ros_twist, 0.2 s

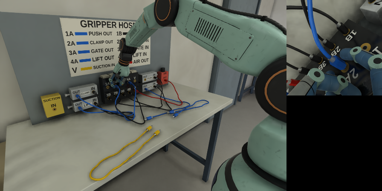R 728 -38 128, 37 10 -92, 90 21 38, 35, tips 0 28 101, 25 5 144, -22 4 143. Base. Camera -42 385 413, 72 -58 -37, -63 -78 -1

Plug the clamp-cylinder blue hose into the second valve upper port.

twist: {linear: {x: 0.000, y: 0.000, z: 0.000}, angular: {x: 0.00, y: 0.00, z: 0.00}}
gripper: {position: 0.043}
thumb: {thumb_x: 0.000, thumb_y: 0.002, thumb_z: 0.008}
index: {index_x: 0.000, index_y: 0.000, index_z: 0.000}
middle: {middle_x: -0.001, middle_y: -0.019, middle_z: -0.013}
cmd_vel: {linear: {x: 0.000, y: 0.000}, angular: {z: 0.00}}
